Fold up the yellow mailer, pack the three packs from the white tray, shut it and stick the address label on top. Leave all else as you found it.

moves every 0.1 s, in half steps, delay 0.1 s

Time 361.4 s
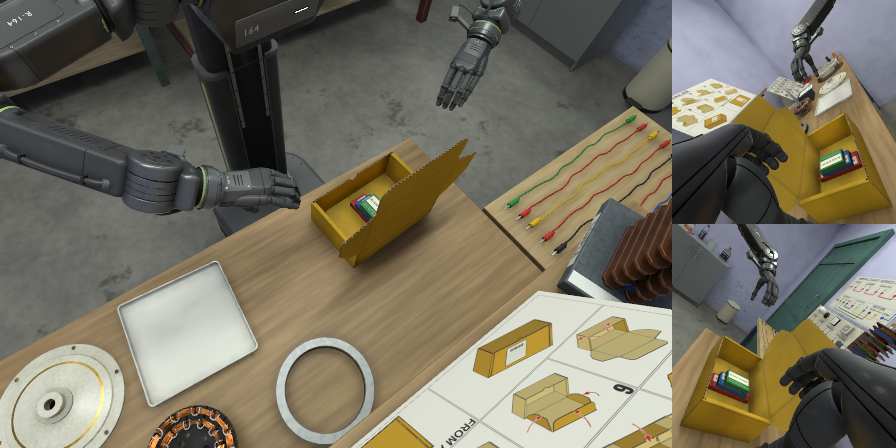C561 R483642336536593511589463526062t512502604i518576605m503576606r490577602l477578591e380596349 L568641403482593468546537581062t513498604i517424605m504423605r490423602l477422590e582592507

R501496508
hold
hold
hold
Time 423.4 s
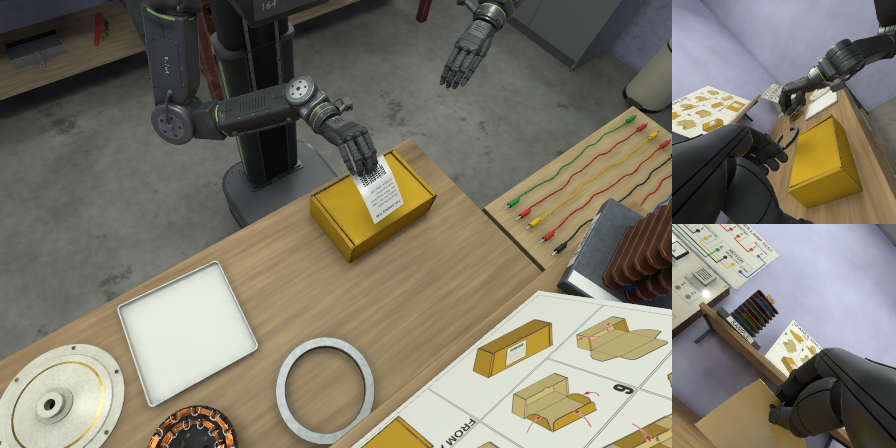C561 R527646359548556432533417455000t513536604i518545605m504544605r489541601l477541592e424664400 L573641420479593469550537578060t512497604i518424605m503425606r490424602l477423591e592594519

hold
hold
hold
Rt501511496m500494497
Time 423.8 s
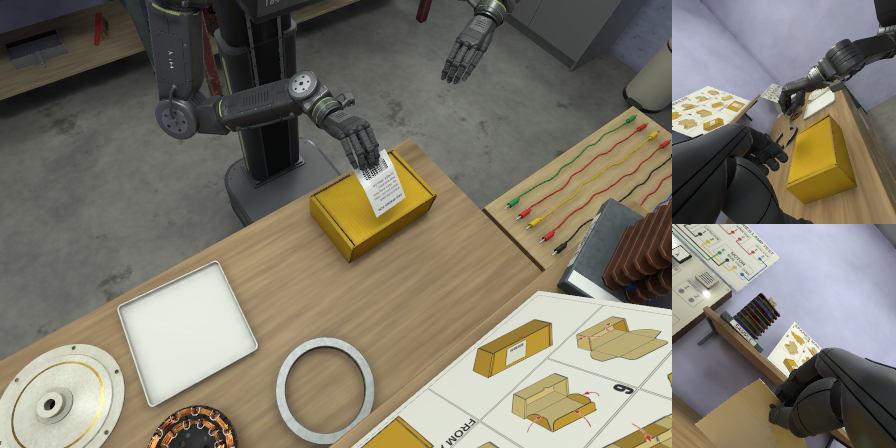C561 R527646361548556432533417455000t513536604i518545605m504544605r489541601l477541592e426664405 L573641421479593470550537578060t512497604i518424605m503425606r490424602l477423591e594594524

hold
hold
hold
hold
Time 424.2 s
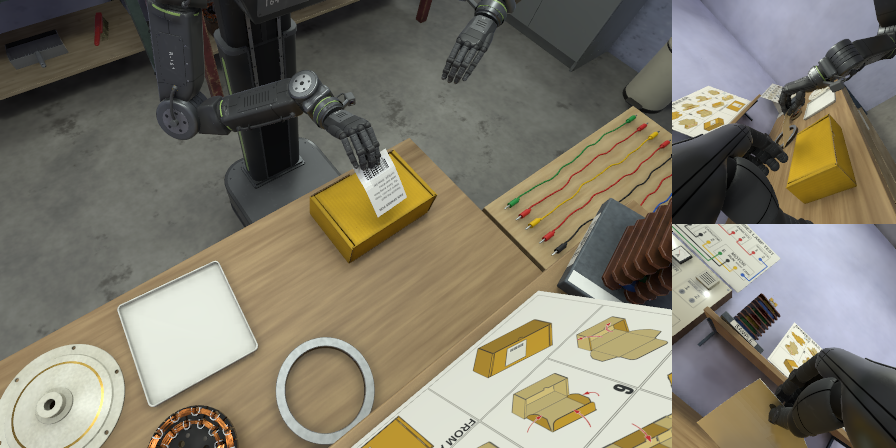C561 R528646362548556432533417455000t513536604i518545605m504544605r489541601l477541592e426664405 L574641422479593469550537578060t512497604i518424605m503425606r490424602l477423591e594594524

hold
E512504
E537514
E571527
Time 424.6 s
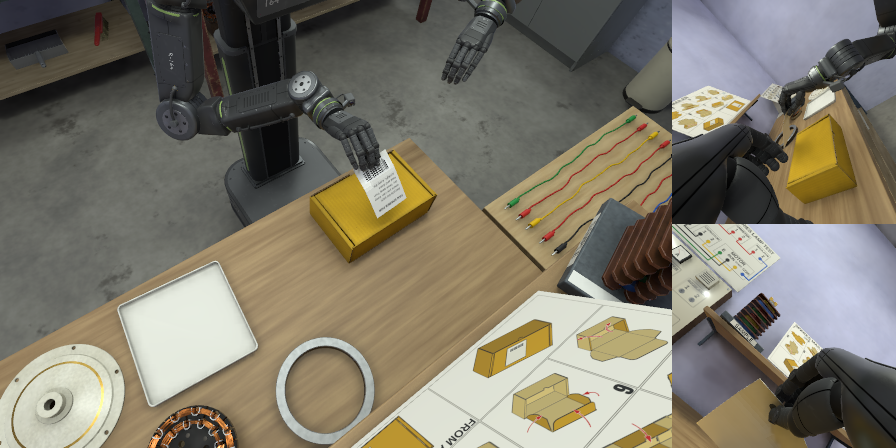C561 R528646362548556432533417455000t513536604i518545605m504544605r489541601l477541592e426664405 L574641422479593470550537578060t512497604i518424605m503425606r490424602l477423591e594594524

E602539
E620545
E621546
E603539
